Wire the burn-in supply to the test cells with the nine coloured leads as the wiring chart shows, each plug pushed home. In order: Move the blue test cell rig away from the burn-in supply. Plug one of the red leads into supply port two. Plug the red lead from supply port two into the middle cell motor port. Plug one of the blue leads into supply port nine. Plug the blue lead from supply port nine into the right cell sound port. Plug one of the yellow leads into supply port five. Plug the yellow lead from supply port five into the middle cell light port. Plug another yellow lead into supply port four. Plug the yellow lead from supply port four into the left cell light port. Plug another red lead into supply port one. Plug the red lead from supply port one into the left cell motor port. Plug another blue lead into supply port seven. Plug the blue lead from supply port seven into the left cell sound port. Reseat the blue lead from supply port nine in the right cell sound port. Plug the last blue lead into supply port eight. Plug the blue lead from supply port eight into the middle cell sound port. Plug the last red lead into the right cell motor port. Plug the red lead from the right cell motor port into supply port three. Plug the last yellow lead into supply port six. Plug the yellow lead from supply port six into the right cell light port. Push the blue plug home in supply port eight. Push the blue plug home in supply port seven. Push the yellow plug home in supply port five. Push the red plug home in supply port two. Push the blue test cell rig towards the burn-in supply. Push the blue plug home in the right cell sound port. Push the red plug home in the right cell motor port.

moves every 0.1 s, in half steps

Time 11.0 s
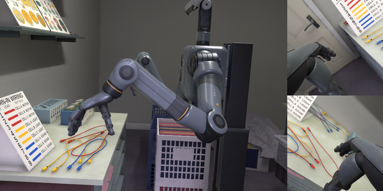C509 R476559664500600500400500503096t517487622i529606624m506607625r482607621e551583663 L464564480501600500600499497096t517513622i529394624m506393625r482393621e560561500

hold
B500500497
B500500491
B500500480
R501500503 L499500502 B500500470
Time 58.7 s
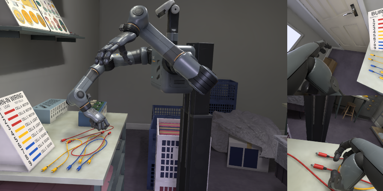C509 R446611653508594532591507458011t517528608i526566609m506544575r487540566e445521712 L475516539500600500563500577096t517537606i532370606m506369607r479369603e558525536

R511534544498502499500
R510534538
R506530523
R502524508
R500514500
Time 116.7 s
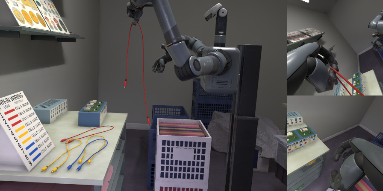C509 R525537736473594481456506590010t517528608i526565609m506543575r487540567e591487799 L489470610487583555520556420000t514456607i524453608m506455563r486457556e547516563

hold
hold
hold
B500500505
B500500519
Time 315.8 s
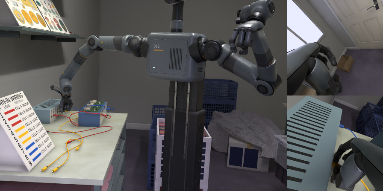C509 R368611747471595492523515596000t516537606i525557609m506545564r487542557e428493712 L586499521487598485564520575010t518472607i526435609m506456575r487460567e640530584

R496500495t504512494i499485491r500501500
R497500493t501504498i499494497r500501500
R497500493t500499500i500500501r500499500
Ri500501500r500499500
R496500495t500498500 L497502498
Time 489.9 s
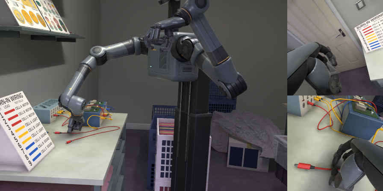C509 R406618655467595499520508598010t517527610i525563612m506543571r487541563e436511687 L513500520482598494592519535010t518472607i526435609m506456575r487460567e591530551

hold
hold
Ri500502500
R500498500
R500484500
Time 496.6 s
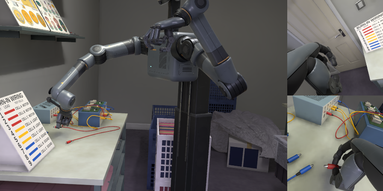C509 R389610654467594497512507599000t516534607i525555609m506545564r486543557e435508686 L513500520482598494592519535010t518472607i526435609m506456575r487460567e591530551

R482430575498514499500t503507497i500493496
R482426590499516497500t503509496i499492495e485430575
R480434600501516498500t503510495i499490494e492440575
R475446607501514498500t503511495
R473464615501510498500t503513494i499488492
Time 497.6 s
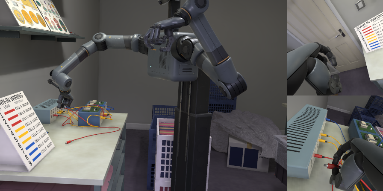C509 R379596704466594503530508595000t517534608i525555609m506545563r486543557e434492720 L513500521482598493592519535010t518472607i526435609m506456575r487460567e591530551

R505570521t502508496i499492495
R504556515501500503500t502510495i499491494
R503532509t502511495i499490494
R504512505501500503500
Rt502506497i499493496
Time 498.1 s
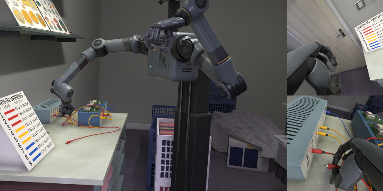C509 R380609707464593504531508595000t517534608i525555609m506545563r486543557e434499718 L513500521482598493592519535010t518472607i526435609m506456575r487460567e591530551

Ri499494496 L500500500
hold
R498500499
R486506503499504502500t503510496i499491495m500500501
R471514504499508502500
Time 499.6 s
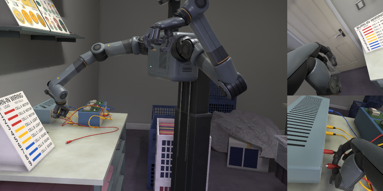C509 R371612708462592506537509593000t517534608i525554609m506545563r486543557e434506713 L513500521482598494592519535010t518472607i526435609m506456575r487460567e591530551

R486500500500502500500 L500500500
hold
R494498501t503511495i499489493
Rt504513494i499487492
R496500499t504515492i499485490 L500500500
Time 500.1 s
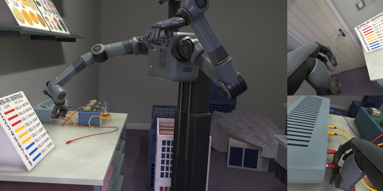C509 R369612708462592506537509592000t517534607i525554609m506545563r486543557e434508712 L513500521482598494592519535010t518472607i526435609m506456575r487460567e591530551

Rt505518491i499483488
R493496500499500494500t505520489i499481486
R491494499497500486500t505521488i498481485
R489494498499498487500
R488498497
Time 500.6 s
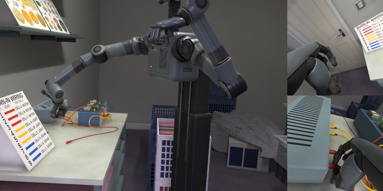C509 R369611708469595506538507592000t516536607i525555609m506545563r486543557e434509710 L513500521482598493592519535010t518472607i526435609m506456575r487460567e591530551

R483498496
R479498495
R479498495499500502500
hold
R489498498
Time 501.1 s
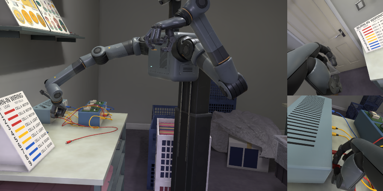C509 R368611708469595506538507592000t514537607i525555609m506545563r486543557e435511709 L514500521482598493592519535010t518472607i526435609m506456575r487460567e591530551

R496500499t508516491i499482487
R496500499t503507497i499492495
R497500498t500499500i500501500
R497500498
R496500499t500498500i500501500
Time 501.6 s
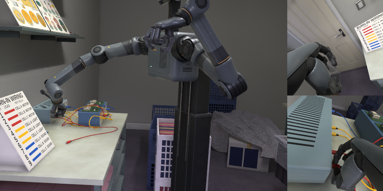C509 R368611708469595506538507592000t514535607i525557610m506545563r486543557e434510710 L513500520482598493592519535010t518472607i526435609m506456575r487460567e591530551

R497502501t500497500i500501500 L496500499
Rt500496500i500503499 L497500501
R500500500i500503500
Rt500499500i500503500
Rt500501500i500503500
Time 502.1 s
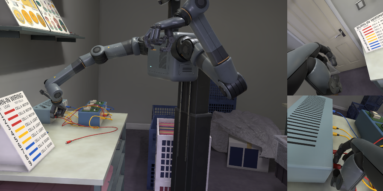C509 R367611708469595505538507592004t514532607i525560609m506545563r486543557e434510709 L513500520482598493592519535010t518472607i526435609m506456575r487460567e591530551

hold
R502490501
R502476501t500499500i500504501m500500501r500500501
R513472502t502495500i501505500m500499506r500499505
R529476500i500503500r500497506
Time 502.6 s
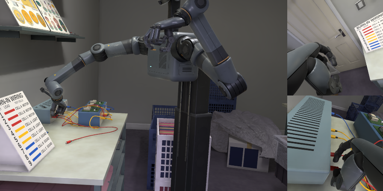C509 R369607708469595505538507592006t514532607i525564609m506544564r487542558e434506712 L513500521482598494592519535010t518472607i526435609m506456575r487460567e591530551

R546480500t503496501m500500506r500498507
R557482498m500500506r500499505
R554484498m500500506r500500504
R540488498
R523494499e501482506
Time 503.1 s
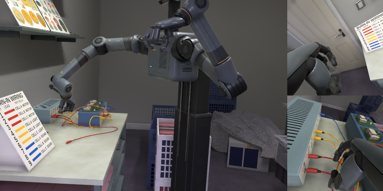C509 R382603708468595505538507592011t517528608i526565609m506544574r487540566e434496721 L513500521482598494592519535010t518472607i526435609m506456575r487460567e591530551

R508498498 L500500500
hold
hold
hold
hold
R501500503
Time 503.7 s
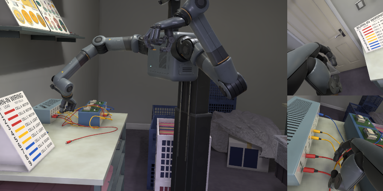C509 R383602708469595505538507592011t517528608i526565609m506544575r487540566e434495721 L513500521482598494592519535010t518472607i526435609m506456575r487460567e591530551

hold
R501498503
hold
hold
hold
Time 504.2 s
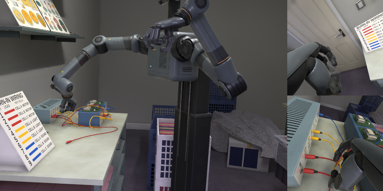C509 R383602708469595505538507592011t517528608i526565609m506544575r487540566e434495721 L513500521482598494592519535010t518472607i526435609m506456575r487460567e591530551

R481506499501492498500t501501500i500499500
R462510498501486498500t501504499i500496499m500500498r500500499
R455512498499482497500t500501499i500499499m500500501r500500501
R454514500499482497500t499500500i500499500m500500501
R461516500501484498500t499499501i500501501m500500501r500500501
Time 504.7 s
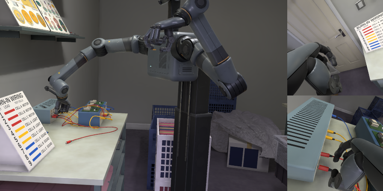C509 R373605708471596502525506597008t517529607i525563608m506544575r487540567e434499717 L513500521482598493592519535010t518472607i526435609m506456575r487460567e591530551

R474516499501488498500t500499501
R486518500500494500500 L500500500
R493520500
R498522499
R498520499
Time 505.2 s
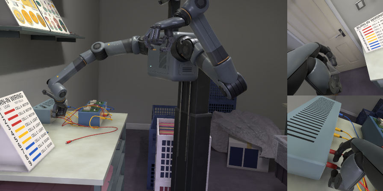C509 R370611707471596501521506598009t517528608i525563609m506544575r487540567e434505714 L513500521482598494592519535010t518472607i526435609m506456575r487460567e591530551

R498510499
Ri500501500
hold
R501502503t500505500i500495500
hold
hold
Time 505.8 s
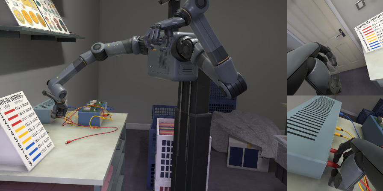C509 R370612708471596501521505598004t517532608i525560609m506544575r487540567e434506713 L513500521482598494592519535010t518472607i526435609m506456575r487460567e591530551

Rt500503500i500495500
Rt500498500i500499500
Rt501505496i499493496m500500499r500500498
Rt502513492i499487491m500500497r500500497
R499500497t503520489i498482487
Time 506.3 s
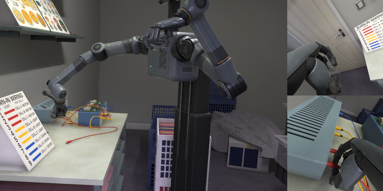C509 R370612708471596501521506598000t517534606i525556608m506544574r487540566e434506713 L513500521482598494592519535010t518472607i526435609m506456575r487460567e591530551

R499500497t503518491i499484489m500500497r500500497
Rt503518491i498482489m500500497r500500497 L501500498
Rm500500497r500500497
Rm500500497r500500497
Rt504517491m500500497r500500497 L501500498
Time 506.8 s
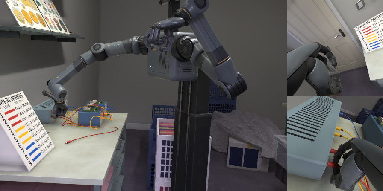C509 R369612708471596501522506597000t516536606i525556608m506544569r487540561e434506713 L513500521482598493592519535010t518472607i526435609m506456575r487460567e591530551

R499498494
R497498493i498482488m500500497r500501497
R494496491
R490496490m500500497
hold
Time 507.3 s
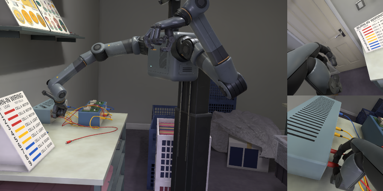C509 R369611708471596501522505597000t516536606i525556608m506544565r487541557e434506713 L513500521482598493592519535010t518472607i526435609m506456575r487460567e591530551

R488498492i499481487m500501498r500501499
hold
hold
R491500489
R489500488
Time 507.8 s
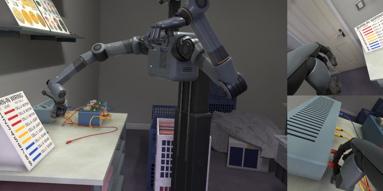C509 R369611708471596501522505597000t516536606i525556609m506545563r487542556e434507712 L513500521482598493592519535010t518472607i526435609m506456575r487460567e591530551

R482500488
R476498486
L497502498
R479498488
R483496486
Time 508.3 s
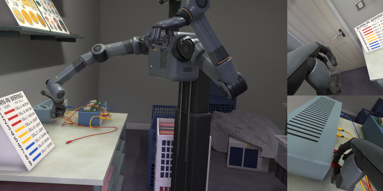C509 R368612708471596501523505597000t515537606i525557609m506545563r487542556e434508711 L514500521482598493592519535010t518472607i526435609m506456575r487460567e591530551

R484494484
hold
hold
R485500487
R483502489
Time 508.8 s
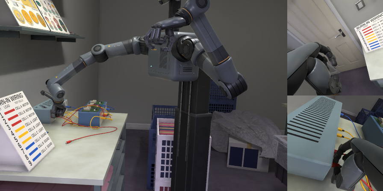C509 R367612708471596501523505597000t515537606i525557609m506545563r487542556e434508711 L514500521482598493592519535010t518472607i526435609m506456575r487460567e591530551

R483502489
hold
R483498486 L492502497
R485498487
R492498490
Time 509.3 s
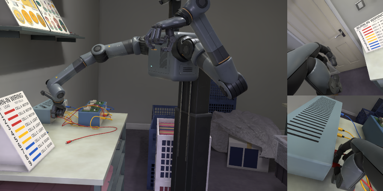C509 R367612708471596501522505597000t514537606i525557609m506545563r487542556e434508711 L514500521482598493592519535010t518472607i526435609m506456575r487460567e591530551

R500498493t505512494i499485491r500501500
R500500493t501504498i499494497r500501500 L495502497
R500500493t499500500i500500501r500499500 L497502498
Rt499499500i500501500r500499500
Rt499498500
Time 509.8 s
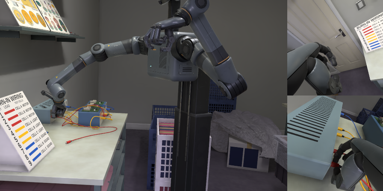C509 R368611707470596501521506597000t514536606i525560610m506545563r487542556e434507712 L513500521482598493592519535010t518472607i526435609m506456575r487460567e591530551

Rt500498500i500500499
R498500496
Ri500499499 L497500501
R498496499t500498500i500500499
R499484497t501495501i500504499m500499505r500499504 L501500498
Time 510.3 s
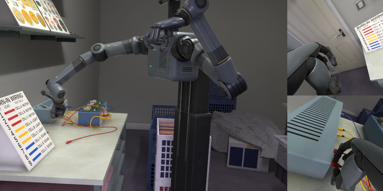C509 R368611707471596501521506598003t514534606i525561609m506545563r487542556e434507712 L513500521482598493592519535010t518472607i526435609m506456575r487460567e591530551

R507470497t502494501i501505499m500498507r500498506
R530468499m500498508r500499508
R550470501t502497501i500501501m500500506
R558476501m500501505r500500504
R550482501
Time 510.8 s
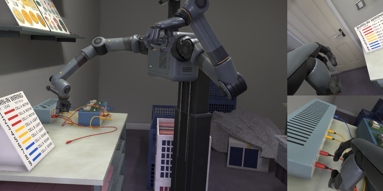C509 R377604707470596500521506598010t517528607i526565609m506543573r487540565e434496720 L513500520482598494592519535010t518472607i526435609m506456575r487460567e591530551

R529492500r500500502
hold
hold
hold
hold
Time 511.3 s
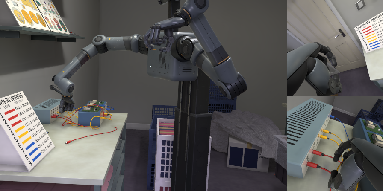C509 R381603707471596501521506598011t517527608i526565609m506544575r487540567e434494722 L513500520482598494592519535010t518472607i526435609m506456575r487460567e591530551

hold
R503472495500498500500
R505442486500492500500
R513420463500482500500
R523412438500472500500
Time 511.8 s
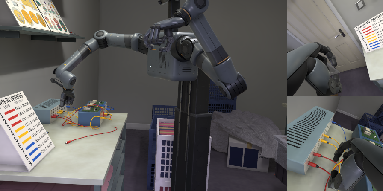C509 R384587699471596496508506599011t517527608i526565609m506544575r487540567e436483726 L513500521482598493592519535010t518472607i526435609m506456575r487460567e591530551

R531424415501460503500 L503500499
R536444398501454503500e501456484
R540464389500452500500
R543480384500450500500
R545494385500450500500
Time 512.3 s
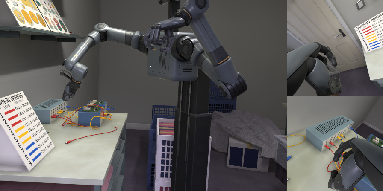C509 R394578672473595484467506594011t517527608i526565609m506544575r487540567e436476720 L513500520482598494592519535010t518472607i526435609m506456575r487460567e591530551

R546506386500452500500
R546516386499454502500
R548526387499454502500
R547538389499456502500e491520421
R545548395497460501500
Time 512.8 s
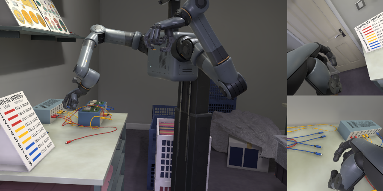C509 R407585641482595474430506571011t517527608i526565609m506544575r487540567e432480702 L513500520482598493592519535010t518472607i526435609m506456575r487460567e591530551

R542560403498464499500
R539574411498466499500
R532588425497472501500
R522596443499480502500
R512582465499490502500
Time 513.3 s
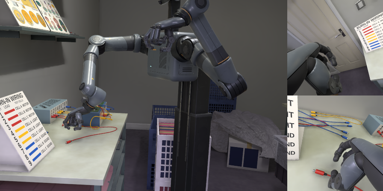C509 R416607620489595470414507551011t517527608i526565609m506544575r487540567e434496683 L513500520482598493592519535010t518472607i526435609m506456575r487460567e591530551

R504560481498496499500
R499532494498498499500
R499510502
hold
hold
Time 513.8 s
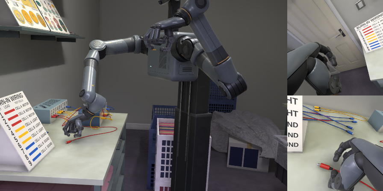C509 R417613619490594469414507550011t517527608i526565609m506544575r487540567e436502679 L513500521482598493592519535010t518472607i526435609m506456575r487460567e591530551

R495510494502506501500
R489518485502512501500
R489524485500514500500
R491524489499512502500
R495522494
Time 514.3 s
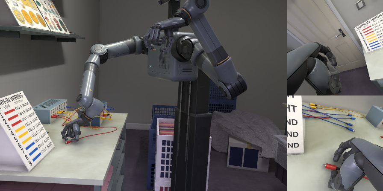C509 R414618615486595471419506558011t517527608i526565609m506544575r487540567e439508675 L513500520482598494592519535010t518472607i526435609m506456575r487460567e591530551

R498518499
hold
hold
Rt500502500i500497499
Rt500504500i500495499
Ri500495500
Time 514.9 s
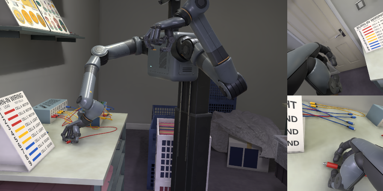C509 R414620615486594470419506558008t518529607i525563609m506544575r487540567e439510675 L513500520482598494592519535010t518472607i526435609m506456575r487460567e591530551

Ri500495500
Ri500496500
Rt499502501i499495500
Ri499495500
Rt499498500i500499500
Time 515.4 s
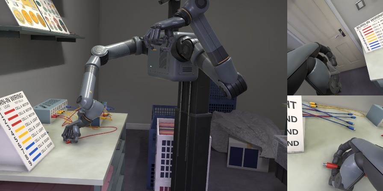C509 R414619615486594470419506558002t518532607i525556609m506544575r487540567e439510675 L513500520482598494592519535010t518472607i526435609m506456575r487460567e591530551

Rt500501499i500499498m500500499r500500499
R500504500t501503498i500498497m500500497r500500497
Ri500498498
Ri500497499m500500497r500500497
Rt500503500m500500497r500500497
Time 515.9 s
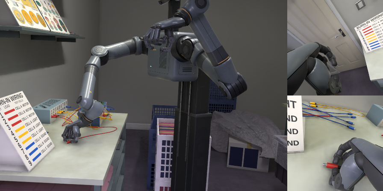C509 R414620615486594470419506558001t518533606i525556608m506544572r487540564e439510675 L513500520482598494592519535010t518472607i526435609m506456575r487460567e591530551

Rt500502500i500498500m500500497r500500497
Rm500500497r500500497
Rt500503500i500497499m500500497r500501498
Rt501507497i500493496
Rt501512495i499489493m500500498r500501498
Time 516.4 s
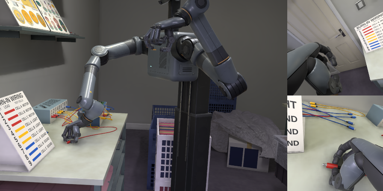C509 R414620615486594470419506558000t518533607i525555608m506544567r487541560e439510675 L513500520482598494592519535010t518472607i526435609m506456575r487460567e591530551

Rm500501498r500501498
R500500500t501509497i499492496m500500498r500501498
R500490500t502509497m500501498r500501498
R499480502t502508497m500500498
R499464502500502500500t502505499i499495498
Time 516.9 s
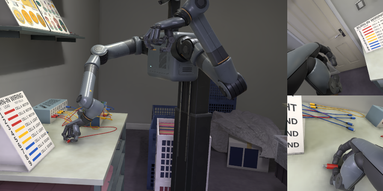C509 R414618616486594470419506558000t516534607i525555608m506545564r486543557e439508675 L513500520482598494592519535010t518472607i526435609m506456575r487460567e591530551

R500454507500506500500
R492446526500520500500
R488444545499536497500t503506498i500495497
R487438559498546499500t502506497
R488436567498550499500t502507497i499493496
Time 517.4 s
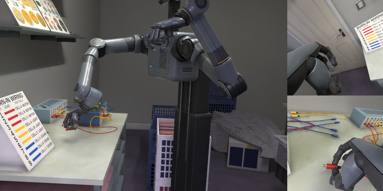C509 R411603624480594474435507576000t517534607i525555609m506545563r486543557e435499682 L513500520482598494592519535010t518472607i526435609m506456575r487460567e591530551

R495438579501552498500t502509496i499492495
R505442588501552498500t502510495i499491494
R519450600500550500500t503511495i499490494
R532460609500546500500t503512494i499489493
R541468613500542500500 L499498502
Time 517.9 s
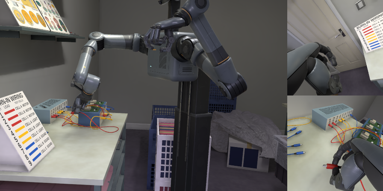C509 R414588649470594485476508597000t516534607i525554609m506545563r486543557e432489699 L513500520482598494592519535010t518472607i526435609m506456575r487460567e591530551

R547474612501538498500t504513494i499487493
R555482610501536498500e510476574
R564492604501534498500
R575502600503530499500
R584512594503526499500
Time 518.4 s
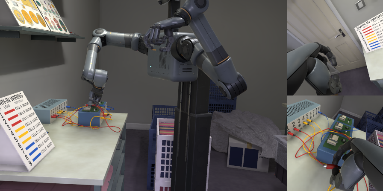C509 R430584679468594495508508599000t516534607i525554609m506545563r486543557e434484720 L513500520482598494592519535010t518472607i526435609m506456575r487460567e591530550

R588522587500524500500
R590530578500520500500
R579544561501514498500t504512494i499490493
R564556544500510500500t503508496i499493495r500500499
R548568528t503507497i500494496e492546480
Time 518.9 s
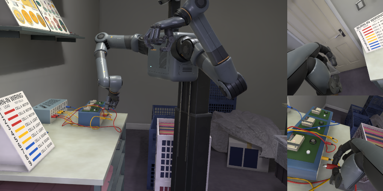C509 R452593698467594500524508597000t517534607i525554609m506545563r486543557e437491729 L513500521482598494592519535010t518472607i526435609m506456575r487460567e591530550

R538572516e491554470
R529564510502500501500t503509496i499492495
R522552507t503510495i499491494
R512530503t503511495i499490494
Rt503510495i499491494 L502500501
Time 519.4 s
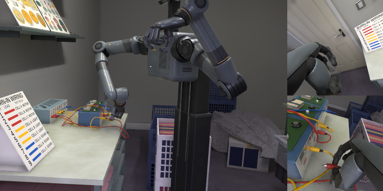C509 R459609701466594502525507597000t517534607i525554609m506545563r486543556e435503722 L513500520482598494592519535010t518472607i526435609m506456575r487460567e591530550

Rt503509496i500492495
R500498500t503507497i500494496
hold
hold
Rt502507497
